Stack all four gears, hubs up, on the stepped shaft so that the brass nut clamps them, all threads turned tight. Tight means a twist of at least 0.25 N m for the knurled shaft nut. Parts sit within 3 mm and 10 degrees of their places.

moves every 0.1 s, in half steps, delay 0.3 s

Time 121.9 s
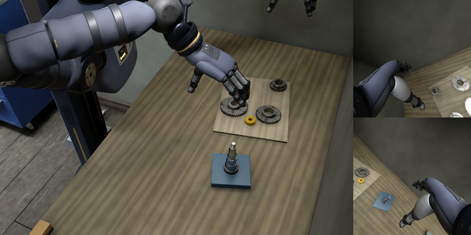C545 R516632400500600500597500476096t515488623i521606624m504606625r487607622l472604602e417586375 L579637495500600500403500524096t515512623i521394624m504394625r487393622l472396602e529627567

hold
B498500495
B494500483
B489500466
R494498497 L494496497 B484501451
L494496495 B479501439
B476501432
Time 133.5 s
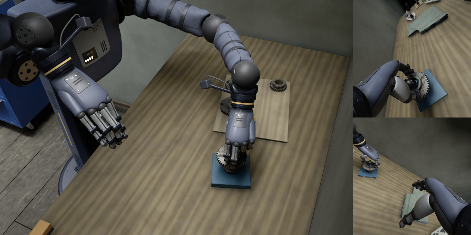C545 R453632379500600500580500440096t515488623i521606624m504606625r487607622l472604602e352586395 L528695405501600499521501598038t516483624i525430626m507430626r490457556l478458551e524658506

L498516502
L500516500
L500516500
L498512500
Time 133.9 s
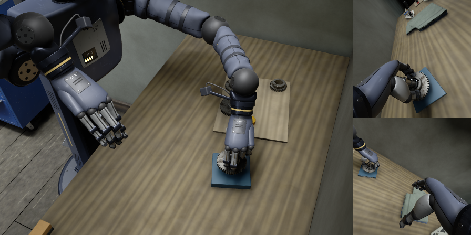C545 R453632379500600500580500440096t515488623i521606624m504606625r487607622l472604602e352586395 L529700405501600499521501598038t516483624i525430626m507430626r490457556l478458551e524660506

L498506500
hold
hold
hold
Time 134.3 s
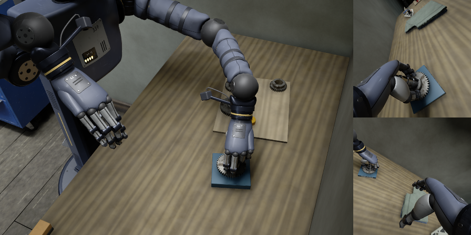C545 R453632379500600500580500440096t515488623i521606624m504606625r487607622l472604602e352586395 L529704405501600499520501598038t516483624i525430626m507430626r490457556l478458551e524662506

L498500500t501486498i498507498m500507498
L498498502t500499500i500500501m500501500
Lt500501500i500498500m500498500
L500492500t500502500i501497500m500497500
L500474500502500502500t501503500i500497500m500497500
L500452500t500506500i500490500m500491500r500501502l500501501
L500430500t500507499i499489499m500489499r500503503l501503503
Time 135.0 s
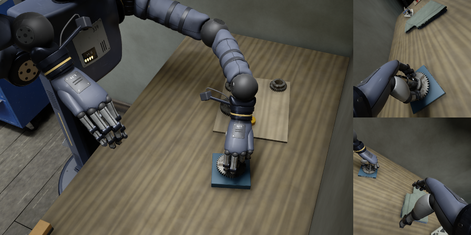C545 R453632379500600500580500440096t515488623i521606624m504606625r487607622l472604602e352586395 L529704405501600499521501598042t515485625i524429626m507428626r490457556l478458551e524662507

L500412502t499503500m500492499r500502506l500502505
L505402512500502500500t499500500r500501504l500501503
L514406525500506500500i500499500l500500502e513448511
L530434552t500499500r500500502l501500502
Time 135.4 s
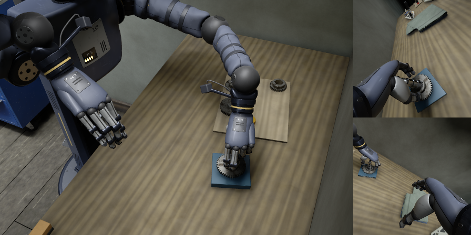C545 R453632379500600500580500440096t515488623i521606624m504606625r487607622l472604602e352586395 L528695405500600500521500598057t516491624i524419626m507419626r490459558l478460552e524658506

L547464578500504502500t500499500
L554492592500506502500r500500502l500500502
L556508594500506500500r500500502l500500502
L554518592502506500500r500500502
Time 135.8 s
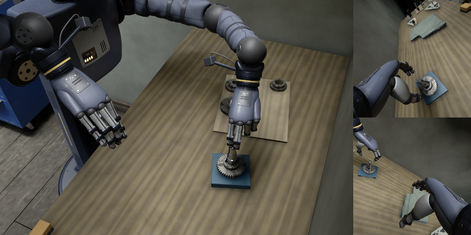C545 R452632379500600500580500440096t515488623i521606624m504606625r487607622l472604602e352585395 L530678408501600500523500597060t515491624i524416625m507416625r490460562l478461556e527648509

L552522592502506500500r500500502l501500502
L552524592500506500500e506510576
L554526592500504502500
L554528590500504502500
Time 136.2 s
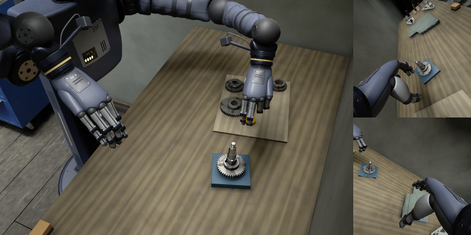C545 R453632379500600500580500440096t515488623i521606624m504606625r487607622l472604602e352586395 L542677428500600499526500596060t515491624i524416625m507416625r490460564l478461558e531651525

L552528590502506500500
L554526590502506500500
L554524590500504500500
L554526592500504500500
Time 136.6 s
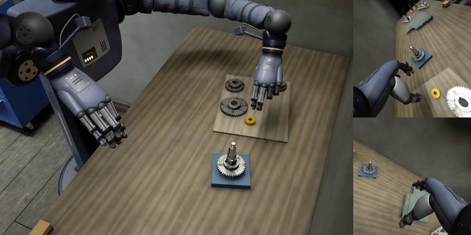C545 R453632379500600500580500440096t515488623i521606624m504606625r487607622l472604602e352586395 L554683449500600499530501595060t515491624i524416625m507416625r490460566l479461560e532654540

L554526592500506500500e493498543
L554526590502506500500
L552526590502506500500
L551528586
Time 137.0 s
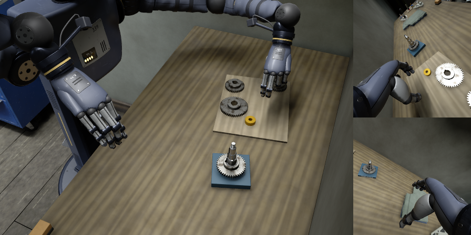C545 R453632379500600500580500440096t515488623i521606624m504606625r487607622l472604602e352586395 L565688469500600500534500594060t515491624i524416625m507416625r490460566l479461560e530656551

L549530582500504500500
L537538565500504500500
L526546546500504500500
L514546523502504500500
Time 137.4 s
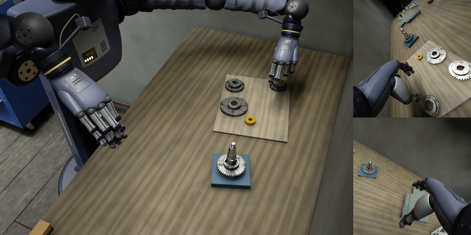C545 R453632379500600500580500440096t515488623i521606624m504606625r487607622l472604602e352586395 L577694488500600500538500593060t515491624i524416625m507416625r490460566l479461560e529656558

L505538508
L500520500
hold
hold
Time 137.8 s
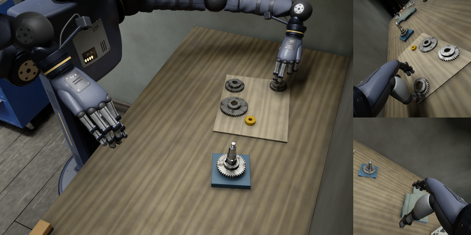C545 R453632379500600500580500440096t515488623i521606624m504606625r487607622l472604602e352586395 L583703499500600500540501591060t515491624i524416625m507416625r490460566l479461560e528658558

L500516498t500496500i500504500m500504500
L500530498t500495500i500505500m500505500
L500530500t500495500i500505500m500505500
L500518502t500496500i500505500m500505500
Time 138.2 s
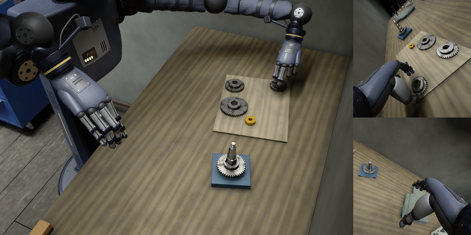C545 R453632379500600500580500440096t515488623i521606624m504606625r487607622l472604602e352586395 L583705499500600500541500591060t515491624i524416625m507416625r490460566l479461560e528659557

Lt500496500i500505500m500505500
L498502500t500496500i500505500m500505500
Lt500496500i500505500m500499500
Lt500501500i500505500
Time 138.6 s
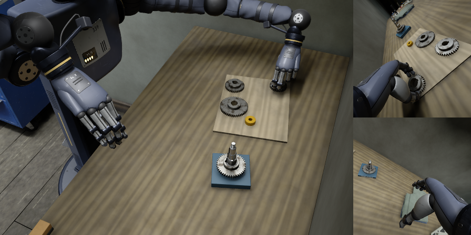C545 R453632379500600500580500440096t515488623i521606624m504606625r487607622l472604602e352586395 L583711499500600500541500591048t515485624i524422625m507422625r490460566l479461560e528661556

Lt500497500i500501500m500502500
Lt501486498i499506499m499508499r500500498l500500498
Lt502475495i499510498m499512497r500500497l500500497
Lt502474493i498512497m500512496r500500497
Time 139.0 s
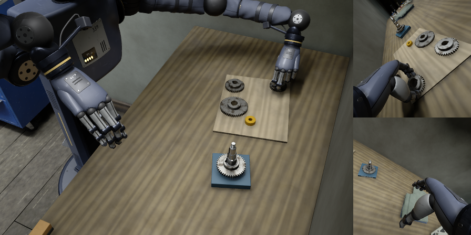C545 R453632379500600500580500440096t515488623i521606624m504606625r487607622l472604602e352586395 L583711499500600500541500591043t515483625i524427626m507423625r490460566l479461560e528661557

Lt502473493i498514497m500513496r500500497l501500497
L500498500r500500497
L500484500r500500497l501499498e502486504
L500462498r500500497l500500498
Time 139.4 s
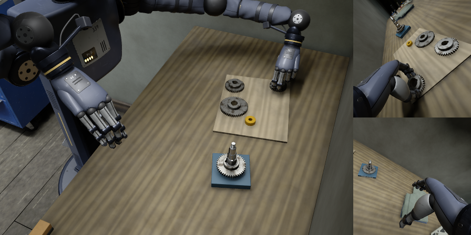C545 R453632379500600500580500440096t515488623i521606624m504606625r487607622l472604602e352586395 L583711499500600500541500591039t515481624i524427625m506426625r490460563l479461557e528661557

L497434492500496498500
L489418483500494500500r500499497l500500498
L477416462500494500500
L465424439500494500500
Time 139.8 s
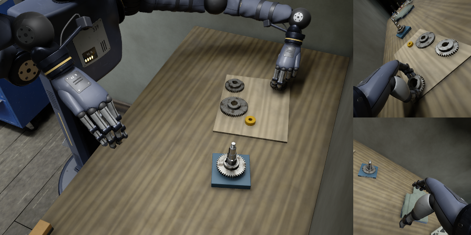C545 R453632379500600500580500440096t515488623i521606624m504606625r487607622l472604602e352585395 L583708499500600500541500591039t515481624i524428625m506427625r491460560l479460554e528659557

L453444420500492500500r499499499l500499499
L447462412500492500500e505492486
L444472408498492500500e508492477
L444472406498494500500r500498499l500499499
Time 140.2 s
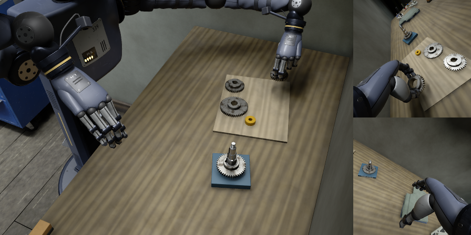C545 R453632379500600500580500440096t515488623i521606624m504606625r487607622l472604602e352585395 L579692491500600500537500593039t515481624i524428625m506427625r491459557l479460552e529655558

L444472406500494500500
L444472406500492500500
L444472406498492500500
L444472408498492500500
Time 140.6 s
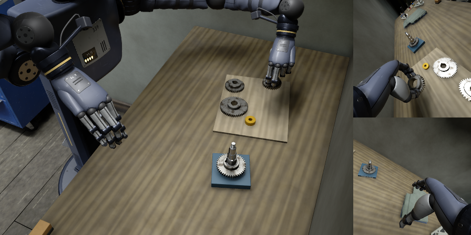C545 R453632379500600500580500440096t515488623i521606624m504606625r487607622l472604602e352586395 L569686474500600500532500595039t515481624i524428625m506427625r490459556l478459552e530654553

L446472408500492500500e503488442
L446472408500492500500e503484434
L446472408500494500500e498484432
L444474408500494500500e494482432
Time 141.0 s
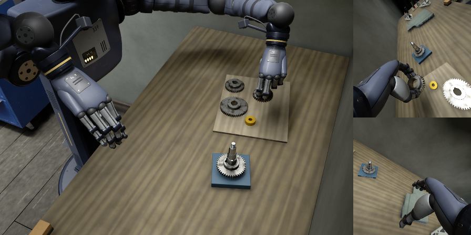C545 R453632379500600500580500440096t515488623i521606624m504606625r487607622l472604602e352586395 L556680452500600500526500597039t515481624i524428625m506427625r490457556l478459551e532653542

L444478406498492498500e492482426
L444482406498492498500e488482423
L447490414500494500500
L453494422500494500500
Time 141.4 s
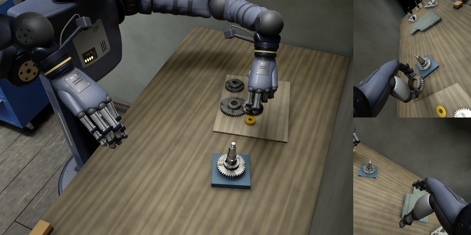C545 R453632379500600500580500440096t515488623i521606624m504606625r487607622l472604602e352586395 L544675432500600501521499598039t515481624i524428625m506427625r490457556l478459551e532649527

L463502437500494500500
L470506450498496500500
L482512471
L491516489
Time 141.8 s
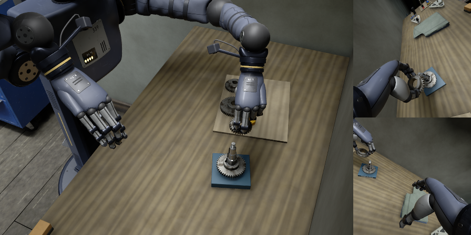C545 R453632379500600500580500440096t515488623i521606624m504606625r487607622l472604602e352586395 L533673413500600501516499599039t515481624i524428625m506427625r490457556l478459551e528646511

L498510498
hold
hold
hold
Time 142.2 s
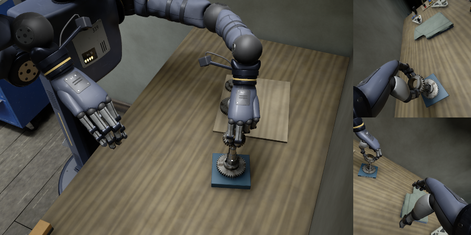C545 R453632379500600500580500440096t515488623i521606624m504606625r487607622l472604602e352586395 L529675406500600500514500599039t515481624i524428625m506427625r490457556l478459551e526647505

L500504500
L500514500500502502500
L500532500
L500546500
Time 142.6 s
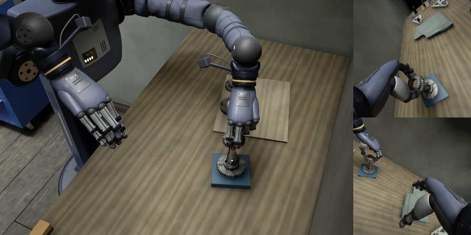C545 R453632379500600500580500440096t515488623i521606624m504606625r487607622l472604602e352586395 L529676406500600500514500599039t515481624i524428625m506427625r490457556l478459551e526648505

L500556502
L500556502e499526508
L498544502e500514506
L498530500e498514504
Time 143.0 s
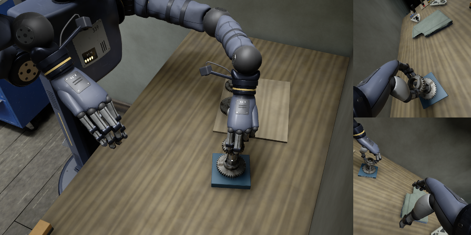C545 R453632379500600500580500440096t515488623i521606624m504606625r487607622l472604602e352586395 L529684406499600500515500599039t515481624i524428625m506427625r490457556l478459551e525651506

L498522500t501474493e498512500
L500518500
L500518500
L500518500
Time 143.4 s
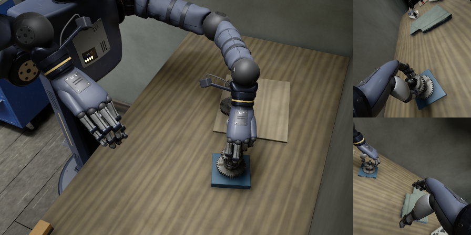C545 R453632379500600500580500440096t515488623i521606624m504606625r487607622l472604602e352586395 L529693406499600500515500599039t515481624i524428625m506427625r490457556l478459551e525656507

L498518500
L500514500
L500508502
hold
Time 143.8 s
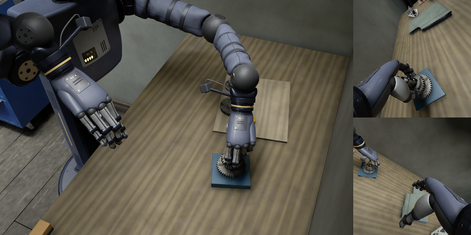C545 R453632379500600500580500440096t515488623i521606624m504606625r487607622l472604602e352585395 L529698406499600500515500599039t514481624i524428625m506426625r490457556l478459551e525658507

hold
L500500500
L500502500t501480496i499511498m500510498
L500500500t500493499i500504499m500503499
Lt500501500i500499500m500499500
L500498500t500502500i500498500m500498500
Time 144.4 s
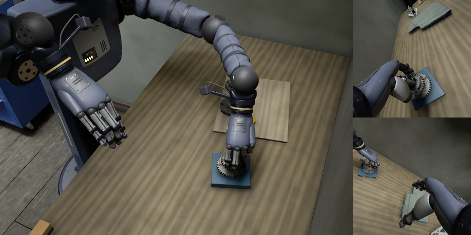C545 R453632379500600500580500440096t515488623i521606624m504606625r487607622l472604602e352585395 L529699406499600500515500599039t514481624i524428625m506427625r490457556l478459551e524659507

L500492500t500503500i500497500m500497500
L500474500500500498500t500503500i500496500m500496500
L498454500500498498500t500508500i500491500m500492500r500502504l500500503
L498434502500492498500t501506500r500501504l500501503
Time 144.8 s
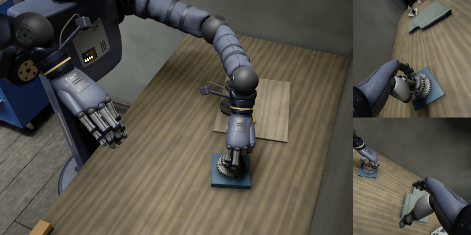C545 R453632379500600500580500440096t515488623i521606624m504606625r487607622l472604602e352585395 L529699406499600500515500599043t514483625i524426626m506425625r490457556l478459551e524659507

L500420504500486500500r500502507l501502506
L503418518500476500500l500501503
L505430538500468500500r500500503l500500503e519460541
L509456561500464500500r500500502l500500502e523472564
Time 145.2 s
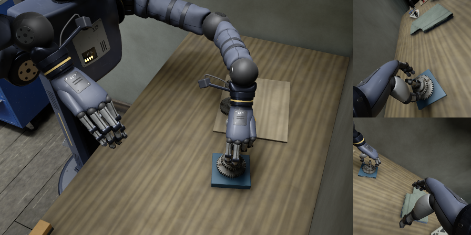C545 R453632379500600500580500440096t515488623i521606624m504606625r487607622l472604602e352585395 L529690406500600500513500599057t514490625i524418626m506417625r490458559l478459553e525655507

L514480579500462500500r500500502e522488576
L515502585500462500500e519502583
L513514585500464502500r500500501l501500501e515502581
L513522583502464502500e508510578
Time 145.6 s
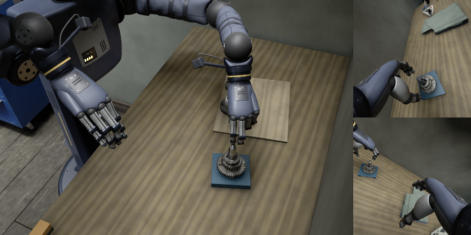C545 R453632379500600500580500440096t515488623i521606624m504606625r487607622l472604602e352585394 L530676413500600500491500600060t515491625i524416626m506416625r490459564l478460558e529647515

L513526581502464502500e504508574
L511534579500464500500l500501501e500510570
L513536579500464500500
L513536579502462500500
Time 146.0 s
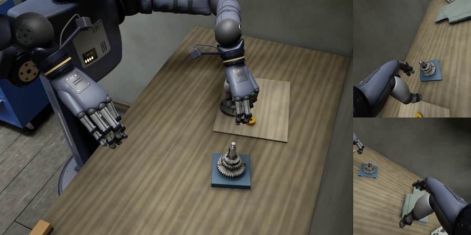C545 R453632379500600500580500440096t515488623i521606624m504606625r487607622l472604602e352586395 L533678431500600500465500594060t515491625i524416626m506416625r490459565l479460559e532648532

L512534577502462500500
L510536577500464500500
L512536577500464502500
L512538577502464502500
